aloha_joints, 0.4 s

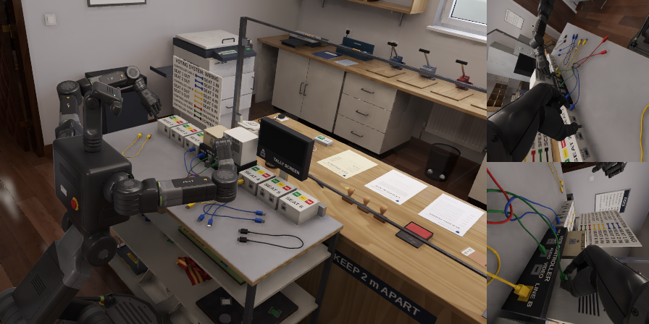R joints 94 24 -90 79 78 -30 -39, 661 15 986, 70 7 -71, 4 99 14, 1, tips 13 34 125, 16 54 126, 6 45 63, -10 43 56, -22 42 51. L joints 134 66 -121 75 -41 77 88, 506 402 1073, 34 0 -94, 0 100 0, 20, tips 15 -22 125, 15 -71 125, 6 -43 74, -10 -40 66, -21 -39 60. Torso joints 250. Base. Camera -513 -1277 1941, 62 62 -49, 74 -67 9
[2.332, 1.154, -2.119, 1.315, -0.719, 1.351, 1.535, 0.21, 0.015, -0.022, 0.125, 0.015, -0.071, 0.125, 0.006, -0.043, 0.074, -0.010, -0.040, 0.066, -0.021, -0.039, 0.060, 1.634, 0.428, -1.564, 1.380, 1.363, -0.518, -0.683, 0.01, 0.013, 0.034, 0.125, 0.016, 0.054, 0.126, 0.006, 0.045, 0.063, -0.010, 0.043, 0.056, -0.022, 0.042, 0.051, 0.250, 0.000, 0.000, 0.000]

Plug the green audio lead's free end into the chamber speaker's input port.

[2.330, 1.152, -2.119, 1.312, -0.717, 1.351, 1.534, 0.21, 0.015, -0.022, 0.125, 0.015, -0.072, 0.125, 0.006, -0.043, 0.074, -0.010, -0.040, 0.066, -0.021, -0.039, 0.060, 1.628, 0.421, -1.558, 1.352, 1.392, -0.515, -0.725, 0.00, 0.018, 0.070, 0.108, 0.023, 0.020, 0.107, 0.006, 0.044, 0.063, -0.010, 0.042, 0.056, -0.021, 0.041, 0.051, 0.250, 0.000, 0.000, 0.000]
